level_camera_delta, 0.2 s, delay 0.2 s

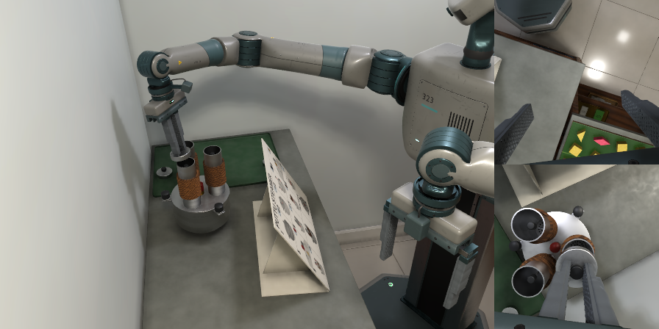R -242 727 1130, 12 99 -6, -49 1 -87, 18. L 270 651 554, 0 100 0, 58 0 -82, 128. Base. Camera 1050, -3 58 82, 100 5 0

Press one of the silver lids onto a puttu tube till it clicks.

R499506500500500500482 L500500501500500500500 B500500500
